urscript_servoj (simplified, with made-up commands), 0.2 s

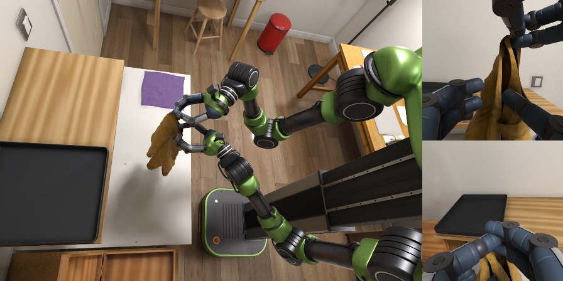R joints 13 12 136 65 -91 73, 590 -173 1400, 92 24 -31, 26 -97 -1, 0, tips 0 2 140, 12 0 143, -12 3 145. L joints -44 3 111 15 -18 71, 571 -148 1323, 98 -14 14, -14 -99 0, 21, tips 0 20 146, 12 -19 146, -12 -19 146. Torso joints 816. Base. Camera 649 195 2041, -23 -40 -89, -97 -1 25
right: servoj([0.2265, 0.2119, 2.3750, 1.1409, -1.5908, 1.2671])
right: rq_move(255)
right: set_thumb([0.000, 0.002, 0.140])
right: set_index([0.012, 0.000, 0.143])
right: set_middle([-0.012, 0.003, 0.145])
left: servoj([-0.7622, 0.0556, 1.9374, 0.2694, -0.3205, 1.2315])
left: rq_move(212)
left: set_thumb([0.000, 0.020, 0.146])
left: set_index([0.012, -0.019, 0.146])
left: set_middle([-0.012, -0.019, 0.146])
set_torso([0.816])
set_base([0.000, 0.000, 0.0000])

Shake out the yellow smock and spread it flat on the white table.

right: servoj([0.2258, 0.2125, 2.3761, 1.1400, -1.5915, 1.2682])
right: set_thumb([0.000, 0.017, 0.129])
right: set_index([0.012, -0.014, 0.135])
right: set_middle([-0.012, -0.015, 0.135])
left: rq_move(211)
left: set_thumb([0.000, 0.020, 0.145])
